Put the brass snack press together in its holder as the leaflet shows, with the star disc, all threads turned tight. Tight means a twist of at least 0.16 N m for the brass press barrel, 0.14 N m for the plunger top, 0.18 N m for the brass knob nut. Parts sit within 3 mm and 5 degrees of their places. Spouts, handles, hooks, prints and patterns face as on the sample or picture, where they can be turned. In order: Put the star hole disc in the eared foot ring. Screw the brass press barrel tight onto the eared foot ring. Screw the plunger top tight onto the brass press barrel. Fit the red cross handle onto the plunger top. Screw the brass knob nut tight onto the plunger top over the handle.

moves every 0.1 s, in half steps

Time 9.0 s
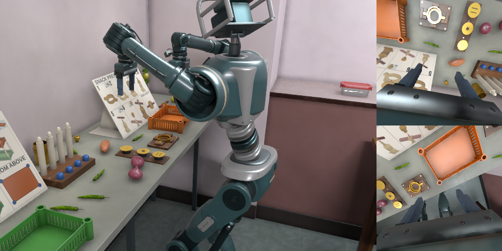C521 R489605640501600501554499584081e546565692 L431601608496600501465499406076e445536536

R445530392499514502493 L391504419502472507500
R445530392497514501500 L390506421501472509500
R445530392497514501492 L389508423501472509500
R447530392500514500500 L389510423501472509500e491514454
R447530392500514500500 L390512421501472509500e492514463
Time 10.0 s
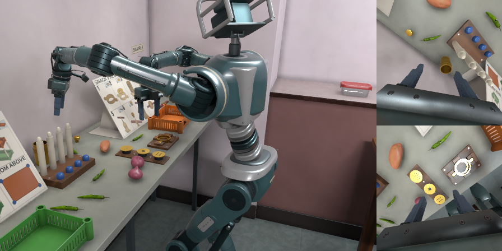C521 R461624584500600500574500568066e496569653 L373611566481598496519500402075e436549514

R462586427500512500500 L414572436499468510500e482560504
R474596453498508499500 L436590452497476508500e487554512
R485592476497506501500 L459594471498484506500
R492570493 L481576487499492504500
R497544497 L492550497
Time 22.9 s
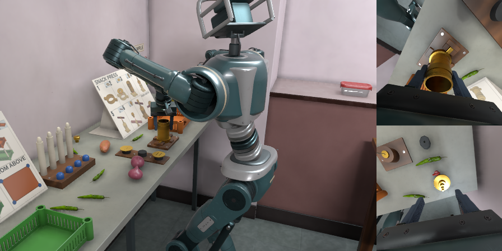C521 R535637746500600500538500593077e587575692 L474643612500597523400500500057e441550545

L504502501503602499500e473552469
L504502501503602499500e470574470
L504502501503600499500e476580479
L502502501503606499500e485582495
L502502501503612499500
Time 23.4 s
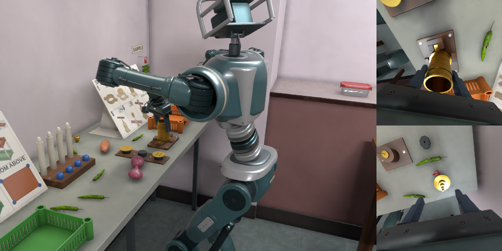C521 R535637746500600500538500593077e587575692 L475643611519597513441500580057e435566539

L502502501502616501500
L501502498502620501500
L501504498502620501500e515512541
Re500504500 L499504497502620501500
L498502499502620501500
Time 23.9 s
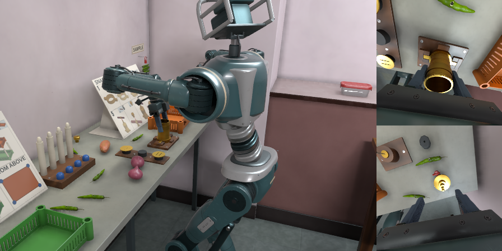C521 R535638746500600500538500593077e587576692 L475643611522597489544501590057e438572548

L498502499504622501500
L498502499504620501500e519500536
L498502499503620499500
L496500499503614499500e515490524
L498502499503600499511
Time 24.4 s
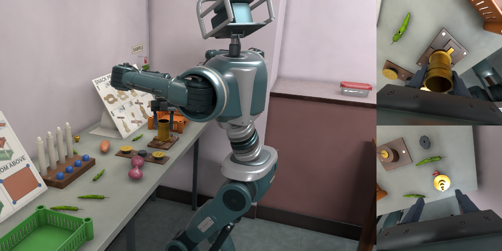C521 R535638746500600500538500593077e587575692 L474643610500597476600501503057e443572558

L498502499501564498500
L500500500500526500500
L500500500
hold
L500500500501476498500
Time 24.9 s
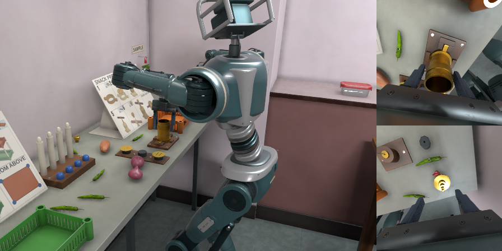C521 R535637746500600500538500593077e587576692 L474643610493597477597501474068e443571559

L502500501503448499500
L504500501504420499500e488504481
L506500502506400500500
L506500502506390502500e483496469
L506502502506386502500
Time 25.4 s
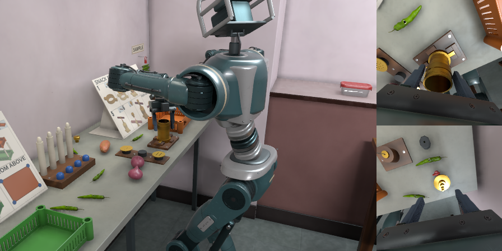C521 R535638746500600500538500593077e587575692 L475644611509598483589501546068e440572554

L502498505505384504500
L501498504502384505500e487488470
L499500502500386506500
L499500502500386506500
L499500502500386506500
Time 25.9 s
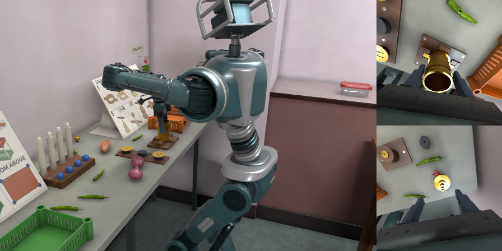C521 R535638746500600500538500593077e587576692 L475643612513599499504500600068e437570546

L497500501497384508500e498480493
L497500501495386507500
L497500501494386504500e506478508
R500502500 L496502499492384504500
L497500497492386504500
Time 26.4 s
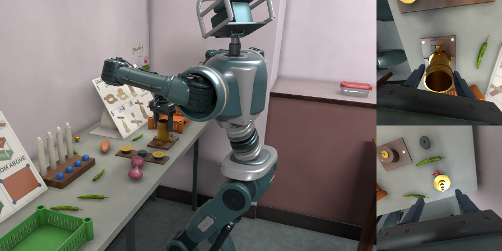C521 R535638746500600500538500593077e587575692 L474643612503600505415500552068e438565547

L499500497493386502500e508486513
L499500497492386499500
L499500497492400499500
L499500497494420498479e506492508
L500500500498452499500
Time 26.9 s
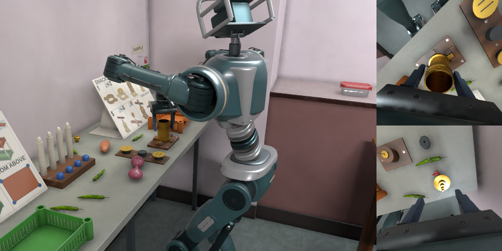C521 R535638746500600500538500593077e587575692 L474643611500600500407500463065e439563550

L500500500498482499500
hold
L500500500500500500500
hold
hold
L500500500500528500500
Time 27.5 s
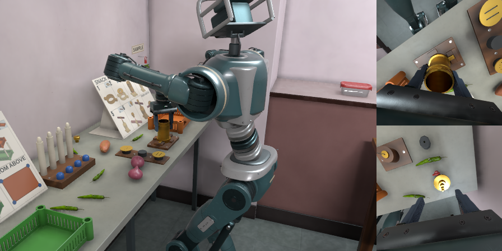C521 R535638746500600500538500593077e587575692 L474643611500600500410500457057e439562550

L500502500500560500500
L500502500502586501500e497508497
L500502500502604501500
L500502500502612501500e499504497
L500502500502614501500
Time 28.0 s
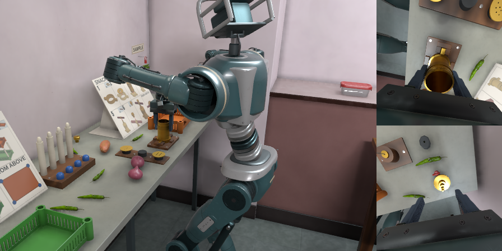C521 R535638746500600500538500593077e587575692 L474643611500600500409500542057e439564550

L500502500502614501500
L500502500502614501500e498506499
L500502500502614501500
L500502500502614501500
L500502500502616501500e499502497
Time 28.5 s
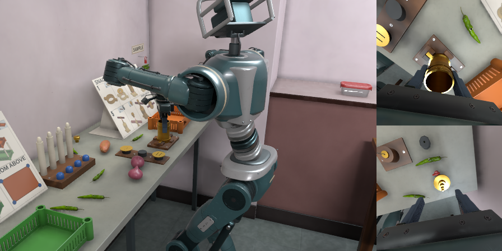C521 R535638746500600500538500593077e587575692 L474644611500600499491501600057e438566549

L500502500502616501500
L500502500503614499500
L500502500504614499500e498504495
L500502500504616499500
L500502500503614499500
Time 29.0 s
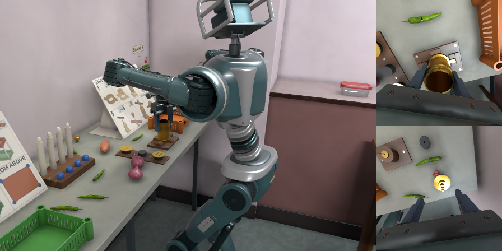C521 R535638746500600500538500593077e587575692 L474644611499600499582501557057e438567549

L500502500503614499500e496506494
L500500500503610499500
L500500500503596499500
L500500500503576499510
L500500500501544498500
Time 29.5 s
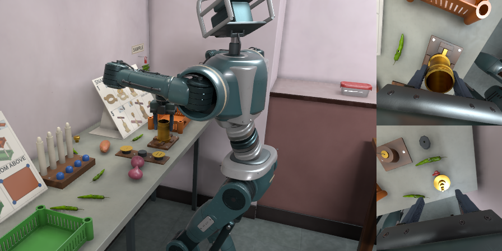C521 R535638746500600500538500593077e587574692 L474644611500600500597500477063e438569549

hold
L502500501
L502500501500494500500
L502500501500472500500e503492503
L500500500500444500500
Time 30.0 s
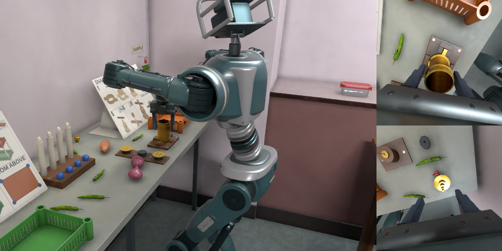C521 R535638746500600500538500593077e587575692 L474644611500600500599500488067e438568549

L500500500500416500500
L498498499500396500500e499494497
L498500499498386499500
L500500500498384499500
L500502500498384499500e503492503
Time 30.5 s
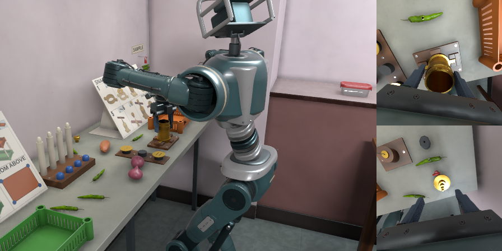C521 R535638746500600500538500593077e587575692 L474644611500600500566500575067e438568549

L500500500498386499500
L500498500498386499500
L500500500498386499500
L500500500498386499500e501494503
L500500500498386499500
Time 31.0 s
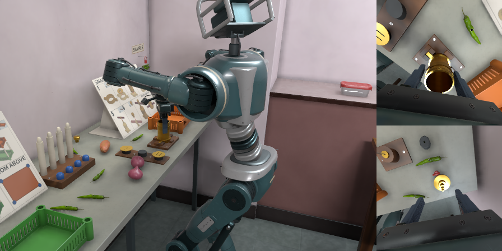C521 R535637746500600500538500593077e587575692 L474643611500600500468500595067e438566549

L500500500498386499500e503490503
L500502500498386499500
L499500502499386502500
L500500500498386499500e503490503
L500500500498386499500
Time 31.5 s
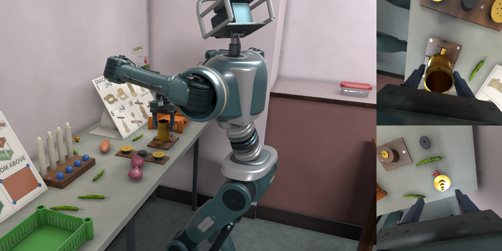C521 R535638746500600500538500593077e587575692 L474644611500600500402500519067e439564550

L500498500498388499500
L500500500500404500500
L500500500500424500479
L500500500500458500500
hold
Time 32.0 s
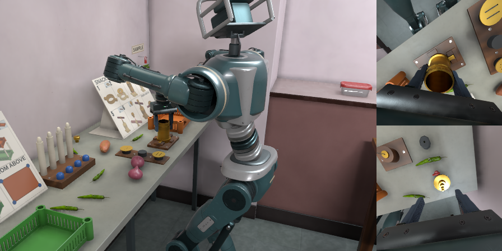C521 R535638746500600500538500593077e587575692 L474644611500600500411500455057e439563550

L500500500500498500500
hold
hold
R499508510 L500500500500540500500e500498500
R498520518 L500502500500580500500
R498542518 L500502500500606500500e498506499
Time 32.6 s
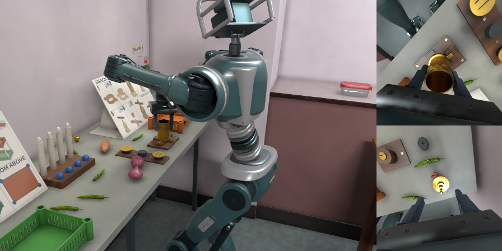C521 R534639748500600500538500593077e585575692 L474644611500600500402500482057e439563550

R499560510 L500502500502614501500
R501572504 L500502500502618501500e497508497
R499570502 L500502500502620501500
R498556499 L500502500502622501500e499502497
R500538500 L500502500502620501500
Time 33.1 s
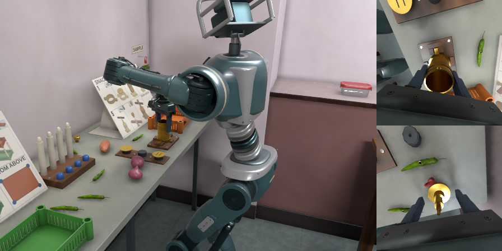C521 R534656749500600500537500593077e580579693 L474644611500600499438501578057e439565550

R500522500 L500502500502620501500
R500514500499500502473 L500502500504620501500e496506494
L500502500504620499500
R500502500500500500500 L499502502503620499500e499502497
L499502502503620499500
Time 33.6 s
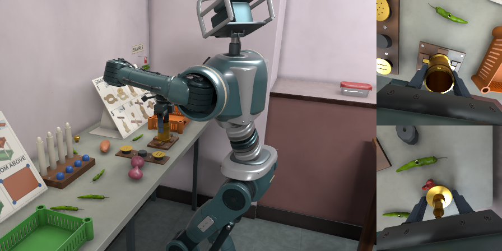C521 R534660749500600500537500593060e579580693 L474644611500600499541501591057e439567550

L499502502504620499500
L500502500504620499500e499506497
L500502500503620499500
L500500500503612499500
L500500500503596499500e499502497
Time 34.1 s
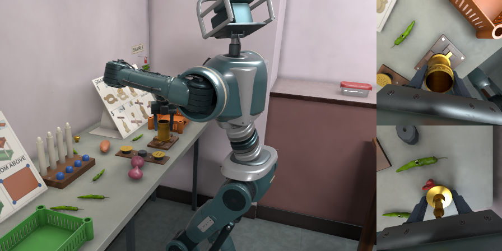C521 R534660749500600500537500593060e579580693 L474644611499600500600501508057e438568549

L500500500501568498500
L500500500501540498500
hold
hold
hold
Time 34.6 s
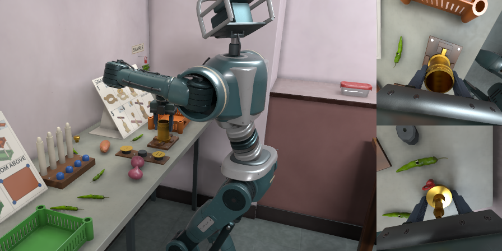C521 R534660749500600500537500593060e579580693 L474644611500600500597500475057e438568549

L500500500500510500500
L500500500500516500500
hold
L500500500501510498500
hold
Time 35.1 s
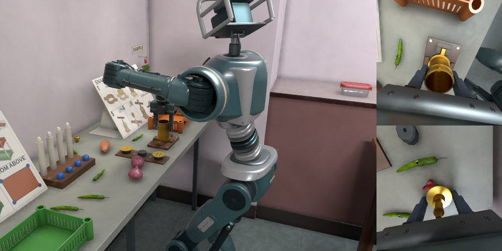C521 R534660749500600500537500593060e579580693 L474644611500600500595500469057e438568549

hold
L500500500498504499515
hold
hold
hold
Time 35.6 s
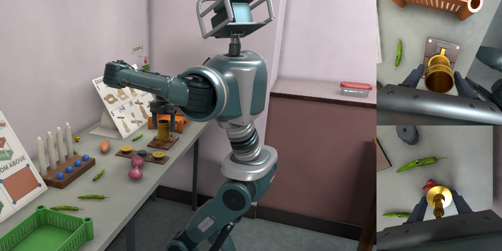C521 R534660749500600500537500593060e579580693 L474644611500600500595500468072e438568549

hold
hold
R500484500 L500484500
R499464497500496500500 L500464500500496500500
R495434485500486500500 L494436498502484501500
R489414466500472500500 L486418493500472500500e498452476
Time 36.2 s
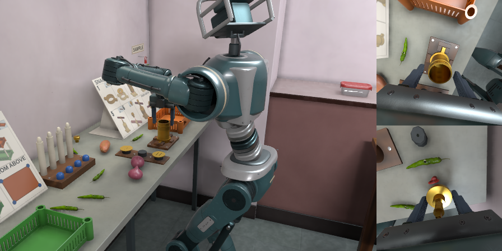C521 R533650747500600500531500595060e582578693 L473634611500600500597500475072e438565547

R478412437500450500500 L461428484500466500500e494454462
R465426411500432500500 L433450474500462500504
R457448394500422500500 L403478464500456500500
R452464383500416500500 L382494456500450500500
R452476379500416500500 L374502454500448500500
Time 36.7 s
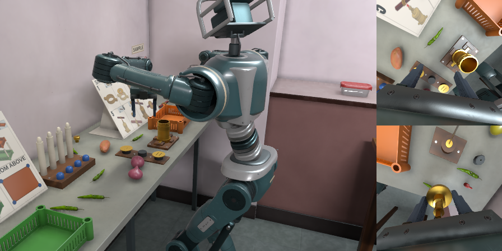C521 R523635721500600501466499594060e591575690 L450625602500600501599500515076e434559532

R450478376498418499500 L375504452500448500500e490504431
R448478376498422499500 L383504454498454499500e495502447
R448476378498424499500 L397502462500462500500e497504461
R447474380500424500500 L425502471499478502500
R447474380500424500500e445484512 L454502481499492502500
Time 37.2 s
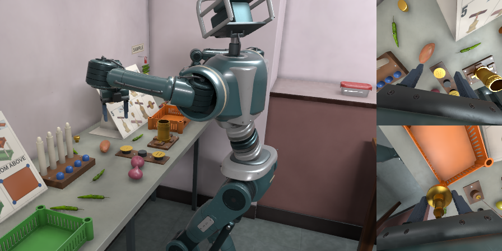C521 R509628689500600501413499549060e586574692 L424626592500600500589500546076e432561518

R449474380498426499500e431482514 L477502492
R449472380498426499500e419480512
R450472378498424499500e410478509
R450472378500422500500
R447476380500422500500
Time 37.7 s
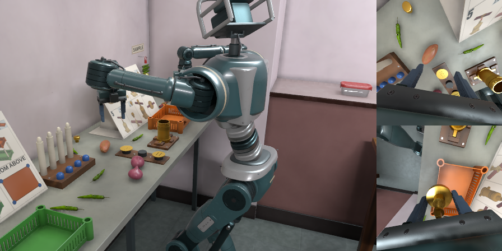C521 R496621657500600501402500480060e564569695 L423626591500600500589500546076e432561518

R445480379498418499500
R448484378498414499500
R448488378500412500500e374482460
R448498378499418502500e378486449
R448510382497428501500e387496441
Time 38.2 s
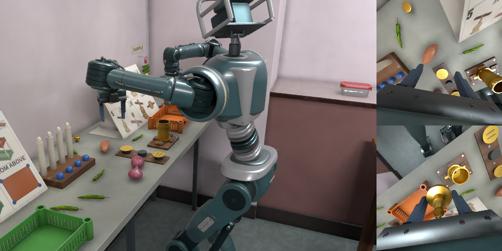C521 R482619625500600501443500418060e530564686 L423626591500600500589500546076e432561518

R455530399498448499500e402510440
R467546420498470499500
R480548455499488502500
R491540484
R496522499
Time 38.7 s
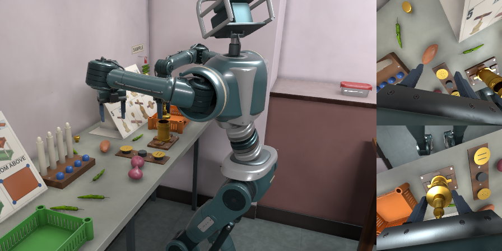C521 R475629611500600500462500408060e514569675 L423626591500600500589500546076e432561518

hold
R500500500
hold
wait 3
R500506500501496498500
R499514502501492498500
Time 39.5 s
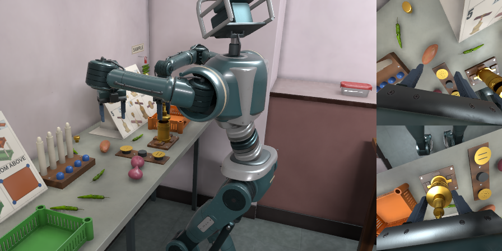C521 R475630611500600500462500407060e513570675 L423626591500600500589500546076e432561518

R499518502
R500516500
R500512500500498500500
R500508500
R500504500
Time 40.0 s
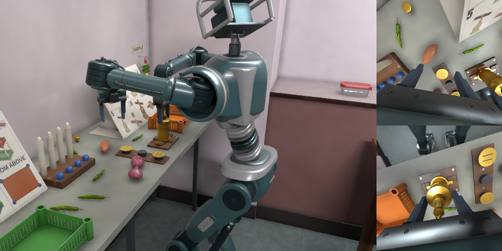C521 R475634611500600500465500406060e513572675 L423626591500600500589500546076e432561518

hold
hold
hold
R500500500
R500504500500506500500
R500504500500530500500
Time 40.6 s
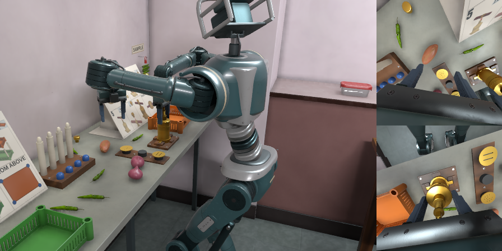C521 R475635611500600500461501408060e513572675 L423626591500600500589500546076e432561518

R500502500499560502500
R500502500499590502500e503498503
R500502500500610500500
R500502500498618499500
R500502500499620502500
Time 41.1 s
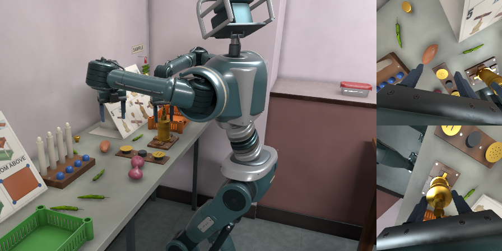C521 R475635611501600500404501474060e513572675 L423626591500600500589500546076e432561518

R500502500499620502500e503498503
R500502500499620502500
R501502498499620502500
R501502498501620503500
R500502500501622503500e500498500
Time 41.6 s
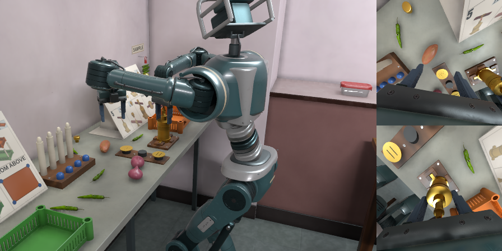C521 R476635611500600500433500574060e513573675 L423626591500600500589500546076e432561518

R500502500500620500500
R500502500500620500500
R500502500502618501500e497500497
R500502500502620501500
R500502500502622501500e496496494
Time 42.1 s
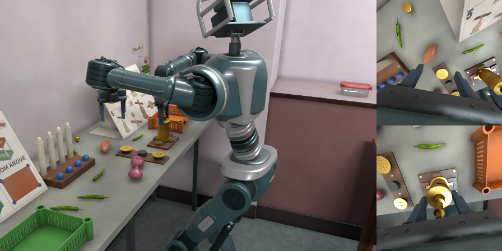C521 R476635611500600499537501593060e514573676 L423626591500600500589500546076e432561518

R498502499502620501500
R498502499502620501500
R500500500503620499500e498498499
R500500500500616500500
R500500500500602500500
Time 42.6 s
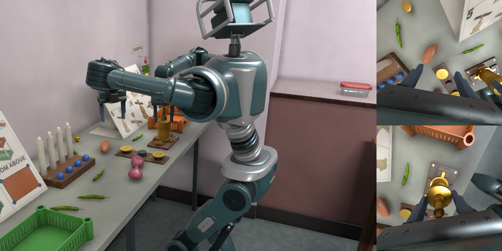C521 R475635611500600500599500512060e513573676 L423626591500600500589500546076e432561518

R500500500501578498510
R500500500500546500500
hold
R500500500500502500500
R500500500501494498500
